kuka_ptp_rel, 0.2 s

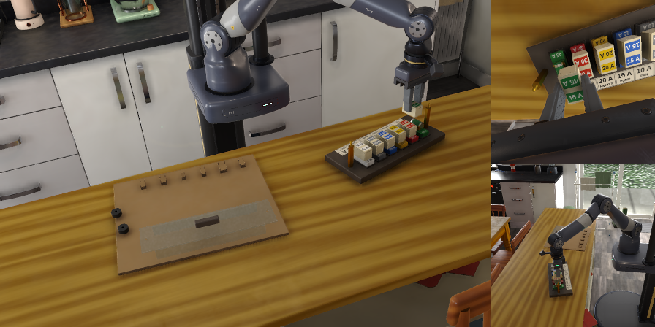R joints -42 55 54 -1 71 26, 501 390 116, 1 -1 -100, 26 -96 1, 26. Torso joints 548. Base. Camera 1523 -341 823, -79 20 -58, 30 95 -9

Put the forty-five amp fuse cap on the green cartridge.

PTP_REL {A1 -1.31, A2 2.53, A3 -2.85, A4 0.00, A5 0.32, A6 1.31}
GRIP(0.5)
